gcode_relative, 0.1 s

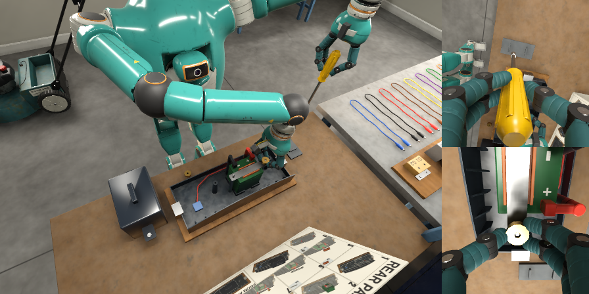R 481 97 151, -2 0 -100, -100 -5 2, 14, tips 0 -16 145, 12 16 147, -12 14 146. L 391 318 364, 0 0 -100, 99 16 0, 13, tips 0 16 145, 12 -12 145, -12 -16 146. Base. Camera 704 -228 742, -46 31 -83, 47 88 6

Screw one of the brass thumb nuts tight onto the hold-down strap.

T1 G91 G1 X-0.4 Y-0.7 Z-0.1 A0.0 B-0.1 C-12.7 S0.0
T1 M100 (thumb) 0.0 -2.4 1.7
T1 M100 (index) 0.0 1.4 0.5
T1 M100 (middle) 0.0 1.2 0.5
T2 G91 G1 X0.0 Y0.0 Z0.0 A0.0 B0.0 C0.0 S0.0
